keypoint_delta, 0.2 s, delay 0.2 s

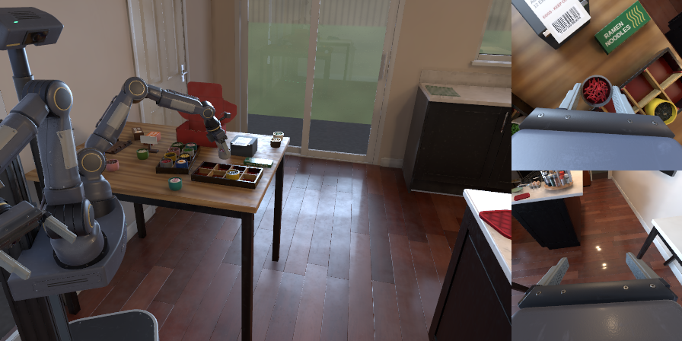R -413 480 608, 83 50 -25, -29 0 -96, 110. L -141 670 1644, 32 93 20, 52 0 -85, 57. Base. Camera 758, 1 43 90, 100 -2 0

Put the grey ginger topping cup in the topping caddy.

R500500500500500500500500500 L550479423496499498511499493 B500500500
